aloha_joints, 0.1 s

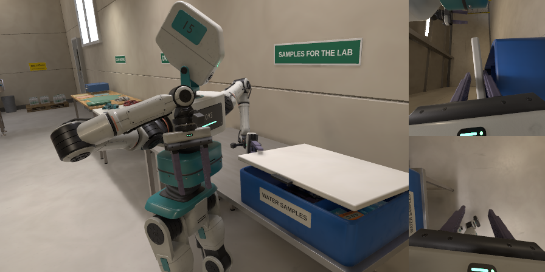R joints 137 76 -105 138 -72 103 93, 309 -313 312, 18 -11 -98, -54 -84 0, 69. L joints 40 108 -120 127 -143 -67 -88, 235 260 211, 67 -74 5, -5 -11 -99, 37. Torso joints 400. Base. Camera 799 -906 687, -58 77 -28, 81 58 -7
[0.695, 1.877, -2.096, 2.219, -2.503, -1.177, -1.540, 0.29, 2.390, 1.324, -1.825, 2.400, -1.251, 1.803, 1.627, 0.54, 0.400, 0.000, 0.000, 0.000]

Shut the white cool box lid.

[0.688, 1.872, -2.092, 2.216, -2.499, -1.183, -1.543, 0.28, 2.389, 1.325, -1.826, 2.402, -1.252, 1.802, 1.627, 0.54, 0.401, 0.000, 0.000, 0.000]
